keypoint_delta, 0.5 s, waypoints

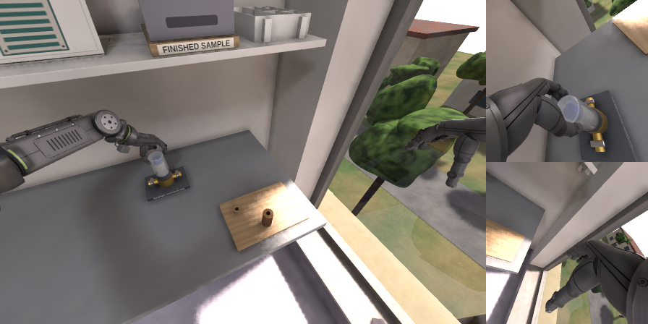R 360 249 259, 0 100 0, -6 0 100, 81, tips 13 -10 103, 18 89 104, 3 90 105, -11 90 102, -24 88 86. L -310 450 490, -3 100 -1, -67 -3 -74, 45, tips 14 -10 105, 20 -69 105, 5 -68 105, -8 -33 49, -18 -33 44. Base. Camera 1412, 0 69 72, 100 0 0

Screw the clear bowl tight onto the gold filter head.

R500500501 L498500499487502517526498488t498503500i500497500m500496500r500500500l500500500 B500500500
